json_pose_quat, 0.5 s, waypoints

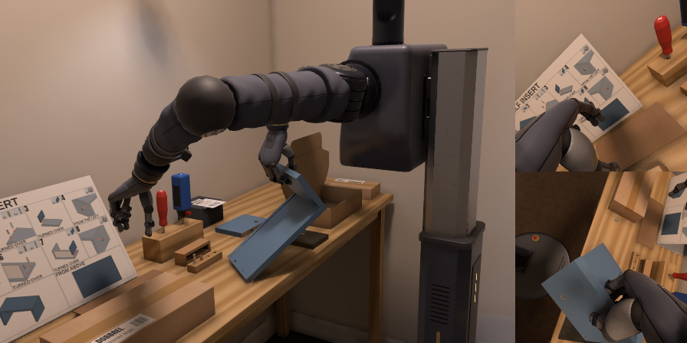R 306 25 242, -14 -58 -81, 25 77 -59, 9, tips 18 36 123, 22 62 125, 4 58 124, -12 56 121, -27 55 109. L 494 411 183, -1 5 -100, -100 -4 0, 66, tips 15 -6 124, 24 -87 125, 7 -87 125, -10 -40 66, -21 -39 59. Base. Camera -384 1145 569, 56 -79 -23, -82 -57 -4
{"right": {"position": [0.306, 0.025, 0.242], "rotation": [0.028, -0.144, -0.939, 0.311], "gripper": 0.009, "thumb": [0.018, 0.036, 0.123], "index": [0.022, 0.062, 0.125], "middle": [0.004, 0.058, 0.124], "ring": [-0.012, 0.056, 0.121], "little": [-0.027, 0.055, 0.109]}, "left": {"position": [0.494, 0.411, 0.183], "rotation": [0.016, -0.721, 0.692, 0.021], "gripper": 0.066, "thumb": [0.015, -0.006, 0.124], "index": [0.024, -0.087, 0.125], "middle": [0.007, -0.087, 0.125], "ring": [-0.010, -0.040, 0.066], "little": [-0.021, -0.039, 0.059]}, "base": [0.000, 0.000, 0.000]}

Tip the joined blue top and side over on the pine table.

{"right": {"position": [0.360, -0.028, 0.208], "rotation": [-0.046, 0.036, -0.973, 0.223], "gripper": 0.000, "thumb": [0.016, 0.071, 0.104], "index": [0.020, 0.041, 0.117], "middle": [0.005, 0.043, 0.116], "ring": [-0.012, 0.053, 0.120]}, "left": {"position": [0.493, 0.411, 0.183], "gripper": 0.067, "ring": [-0.010, -0.040, 0.065]}, "base": [0.000, 0.000, -0.001]}
